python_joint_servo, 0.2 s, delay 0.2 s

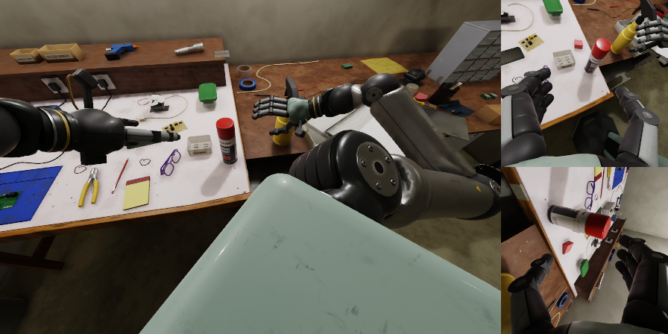R joints 117 145 -93 134 -60 24 53, 329 -471 208, 80 35 -48, 35 39 85, 100, tips 0 -60 145, 23 59 147, 0 59 147, -23 59 147. L joints 92 19 -65 113 -68 -3 -151, 455 -165 310, 16 -73 -67, -93 -34 15, 101, tips 0 60 146, 23 -59 147, 0 -59 147, -23 -59 147. Torso joints 666. Camera 96 -62 584, 35 -48 -80, -81 -59 0
right.servo_j([2.037, 2.538, -1.630, 2.334, -1.052, 0.423, 0.925])
right.gripper.move(0.100)
right.move_thumb(0.000, -0.060, 0.145)
right.move_index(0.023, 0.059, 0.147)
right.move_middle(0.000, 0.059, 0.147)
right.move_ring(-0.023, 0.059, 0.147)
left.servo_j([1.598, 0.325, -1.126, 1.964, -1.178, -0.049, -2.631])
left.gripper.move(0.101)
left.move_thumb(0.000, 0.060, 0.146)
left.move_index(0.023, -0.059, 0.147)
left.move_middle(0.000, -0.059, 0.147)
left.move_ring(-0.023, -0.059, 0.147)
torso.move(0.666)

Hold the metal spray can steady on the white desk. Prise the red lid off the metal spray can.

right.servo_j([2.026, 2.490, -1.843, 2.287, -0.937, 0.347, 0.169])
right.gripper.move(0.104)
right.move_thumb(0.000, -0.062, 0.145)
right.move_index(0.023, 0.060, 0.146)
right.move_middle(0.000, 0.060, 0.146)
right.move_ring(-0.023, 0.060, 0.146)
left.servo_j([1.643, 0.059, -1.250, 1.729, -1.149, -0.128, -2.719])
left.gripper.move(0.104)
left.move_thumb(0.000, 0.062, 0.144)
left.move_index(0.023, -0.060, 0.146)
left.move_middle(0.000, -0.060, 0.146)
left.move_ring(-0.023, -0.060, 0.146)
